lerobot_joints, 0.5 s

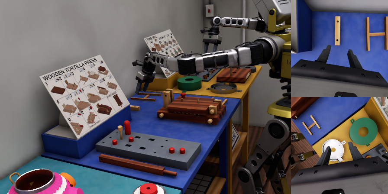R joints 100 24 -88 74 110 -83 -39, 520 -43 232, 0 34 -94, 100 0 0, 56. L joints 83 58 -82 69 72 -69 24, 590 467 121, 39 16 -91, 21 -98 -8, 54. Torso joints 418. Base. Camera -726 1443 643, 75 -57 -33, -63 -77 -9
{"right_j1.pos": 100.4, "right_j2.pos": 23.6, "right_j3.pos": -88.1, "right_j4.pos": 73.7, "right_j5.pos": 110.2, "right_j6.pos": -82.9, "right_j7.pos": -38.8, "right_grip.pos": 51, "left_j1.pos": 82.7, "left_j2.pos": 58.5, "left_j3.pos": -82.5, "left_j4.pos": 68.9, "left_j5.pos": 72.2, "left_j6.pos": -69.0, "left_j7.pos": 23.8, "left_grip.pos": 49, "t1.pos": 418.4, "forward.pos": 0.0, "left.pos": 0.0, "turn_left.pos": 0.0}

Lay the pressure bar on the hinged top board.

{"right_j1.pos": 100.4, "right_j2.pos": 23.6, "right_j3.pos": -88.1, "right_j4.pos": 73.7, "right_j5.pos": 110.3, "right_j6.pos": -82.9, "right_j7.pos": -38.8, "right_grip.pos": 51, "left_j1.pos": 76.0, "left_j2.pos": 52.7, "left_j3.pos": -81.3, "left_j4.pos": 55.9, "left_j5.pos": 69.8, "left_j6.pos": -56.3, "left_j7.pos": 30.3, "left_grip.pos": 49, "t1.pos": 418.4, "forward.pos": 0.0, "left.pos": 0.0, "turn_left.pos": 0.0}
